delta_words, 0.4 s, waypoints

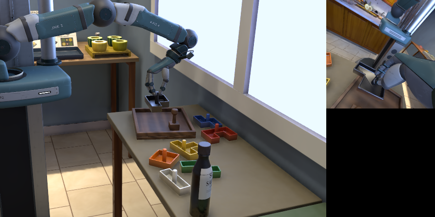R -5 481 1455, -1 97 -22, -99 -4 -17, 6, tips 16 36 124, 24 56 126, 7 57 126. Base. Camera 647, 1 35 94, 100 -4 0

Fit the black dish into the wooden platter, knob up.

R right 0 tipaway 0 close 6t501511497i499494498m499494497 B403509388
